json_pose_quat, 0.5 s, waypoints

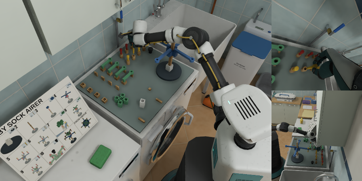R 530 -676 985, -8 -4 -100, 50 -86 0, 9, tips 15 34 124, 24 58 125, 6 58 126, -10 42 56, -22 41 52. Base. Camera 353 383 1901, 9 -61 -79, -99 -15 0
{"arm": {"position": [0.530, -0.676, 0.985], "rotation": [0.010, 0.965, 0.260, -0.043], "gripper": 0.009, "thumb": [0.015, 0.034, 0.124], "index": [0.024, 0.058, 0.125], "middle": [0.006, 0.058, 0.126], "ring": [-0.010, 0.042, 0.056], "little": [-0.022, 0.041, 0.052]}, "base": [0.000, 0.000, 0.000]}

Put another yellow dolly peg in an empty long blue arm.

{"arm": {"position": [0.506, -0.641, 1.034], "rotation": [0.006, 0.976, 0.211, -0.050], "gripper": 0.000, "thumb": [0.016, 0.044, 0.120], "index": [0.023, 0.052, 0.123], "middle": [0.006, 0.052, 0.123], "ring": [-0.011, 0.044, 0.055], "little": [-0.022, 0.042, 0.051]}}
